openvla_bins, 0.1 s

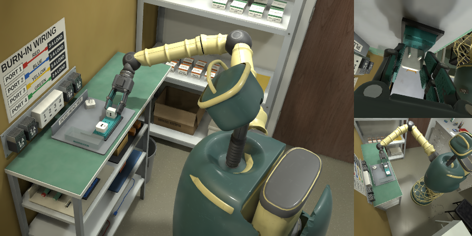R -279 -44 1807, -33 92 -20, 94 29 -20, 41. Base. Camera 1203, 9 -77 -63

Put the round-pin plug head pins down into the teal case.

128 128 128 128 128 128 137 128 128 128
